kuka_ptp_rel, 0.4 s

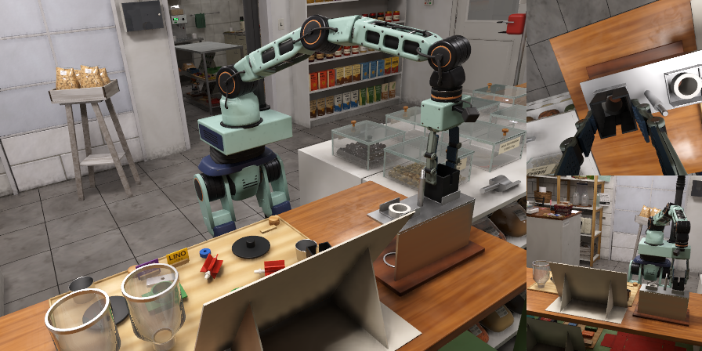R joints -21 62 -18 40 20 79 10, 687 195 222, 0 7 -100, -3 -100 -7, 56. Torso joints 438. Base. Camera 1256 -618 647, -80 45 -41, 52 85 -8

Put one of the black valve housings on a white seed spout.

PTP_REL {A1 -0.64, A2 0.51, A3 -0.64, A4 -0.44, A5 -0.84, A6 0.16, A7 0.60}
GRIP(47.2)
